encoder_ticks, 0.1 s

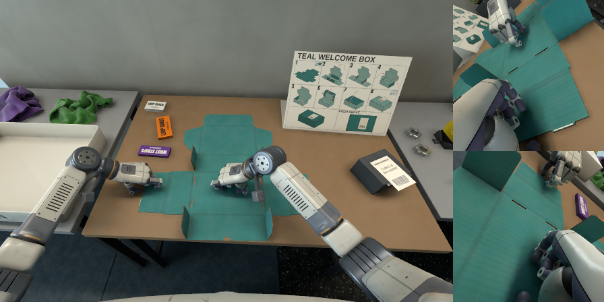R joints 22 16 -38 91 51 -71 -44, 469 -12 -1, 1 0 -100, 19 98 0, 28, tips 16 17 106, 16 77 107, 6 44 74, -10 40 66, -22 39 60. L joints 13 37 -15 83 83 -77 -79, 475 267 0, 3 -14 -99, -16 98 -14, 28, tips 16 -17 107, 16 -77 108, 6 -44 74, -10 -40 66, -22 -39 59. Torso joints 742. Base. Head 0 52. Camera 120 -1 667, 62 0 -79, 0 -100 0
2297,2227,1611,3083,2624,1242,1544,28,16,17,106,16,77,107,6,44,74,-10,40,66,-22,39,60,2198,2472,1879,2992,2993,1173,1150,28,16,-17,107,16,-77,108,6,-44,74,-10,-40,66,-22,-39,59,742,0,0,2048,2048,2639

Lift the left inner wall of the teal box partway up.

2294,2223,1609,3061,2628,1253,1530,28,16,17,106,16,77,108,6,44,74,-10,40,66,-21,39,60,2203,2464,1871,2991,2987,1175,1157,28,16,-18,107,16,-77,108,6,-44,74,-10,-40,65,-21,-39,59,741,0,0,2048,2048,2639
